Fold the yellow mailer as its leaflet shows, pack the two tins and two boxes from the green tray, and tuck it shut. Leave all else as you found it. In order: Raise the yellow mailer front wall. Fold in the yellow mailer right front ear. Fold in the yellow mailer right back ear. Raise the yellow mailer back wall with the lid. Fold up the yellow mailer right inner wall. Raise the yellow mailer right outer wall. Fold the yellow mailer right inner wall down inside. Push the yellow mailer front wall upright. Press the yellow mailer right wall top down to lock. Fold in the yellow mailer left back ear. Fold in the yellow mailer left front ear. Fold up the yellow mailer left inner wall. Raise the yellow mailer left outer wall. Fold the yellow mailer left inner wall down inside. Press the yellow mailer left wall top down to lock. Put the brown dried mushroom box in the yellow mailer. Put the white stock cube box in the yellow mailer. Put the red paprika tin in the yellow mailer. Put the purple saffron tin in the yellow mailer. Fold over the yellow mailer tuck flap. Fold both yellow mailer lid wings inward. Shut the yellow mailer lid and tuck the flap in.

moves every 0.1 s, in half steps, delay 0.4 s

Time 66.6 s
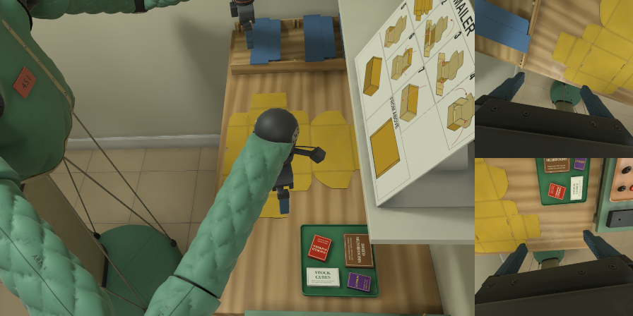C552 R500717392500600500509500400110e434675285 L482718543500600500509500400110e380709602

hold
L498498494
L504504484e518502491
L511512472500502498500e524498489
R498498498 L519522459e532496487
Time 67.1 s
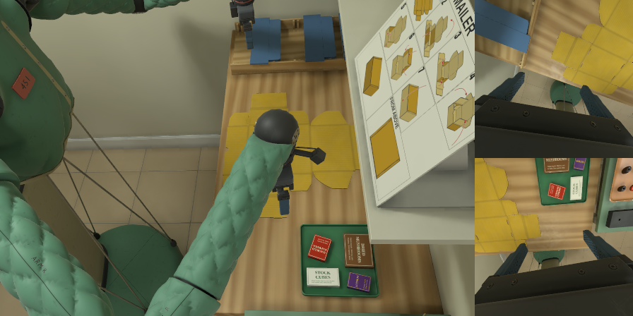C552 R501717392500600500509500400110e434675285 L482718543500600500509500400110e380709602

L525530447498504496500e538496485
L528536435e544494483
L526542427498504496500e547490481
L526548421498506494500e549488479
L526556415498506494500e553486478
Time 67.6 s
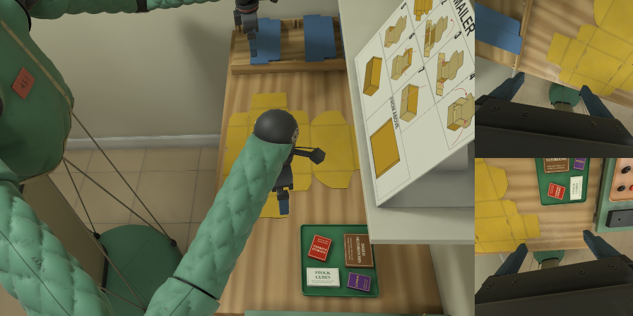C552 R500717392500600500509500400110e434675285 L486723535501600500508500400110e384708601

L524558415498506494500e557482476
L520558421500506494500e555480476
L514560426500506494500e553478476
L510560432500506494500e551478479
L506556444500504494500e547478481
